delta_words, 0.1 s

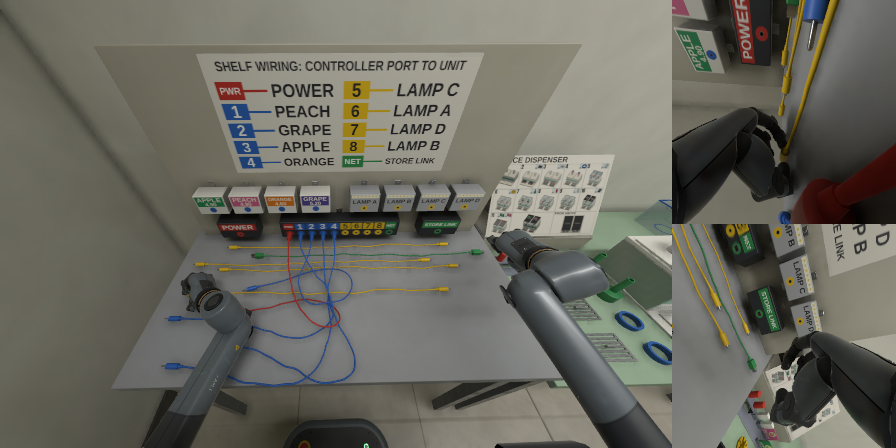R 453 475 361, 52 81 28, -24 -17 95, 16, tips 17 24 107, 26 68 109, 6 44 75, -13 41 67. L -424 610 323, -77 64 -4, 26 24 -93, 8, tips 15 -28 107, 25 -62 109, 6 -44 75, -13 -41 67. Base. Camera 616, 0 70 72, 100 0 0

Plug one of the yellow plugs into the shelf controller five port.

R left 1 away 1 tipaway 0 open 1t500499500i500500500m500500500r500500500 L left 1 down 3 tipaway 0 close 4t502499500i500505500m500500499r500500500 B500500500
